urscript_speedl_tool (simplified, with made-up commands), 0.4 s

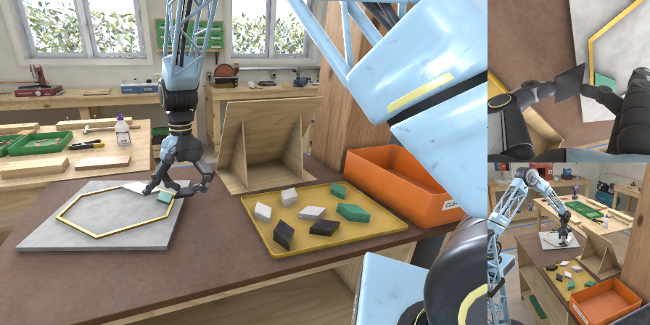R -167 380 680, 0 100 0, -98 1 18, 38, tips 0 -33 158, 30 111 168, 0 29 160, -30 110 168. Base. Camera 1329, 0 39 92, 100 -1 0

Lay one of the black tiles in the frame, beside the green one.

speedl(in_tool([-0.020, 0.238, 0.031, -0.01, 0.00, -0.37]), a=5)
rq_move(216)
set_thumb([0.000, 0.000, 0.000])
set_index([0.000, 0.000, 0.000])
set_middle([0.000, 0.000, 0.000])
set_ring([0.000, 0.000, 0.000])
set_base([0.000, 0.000, 0.000])
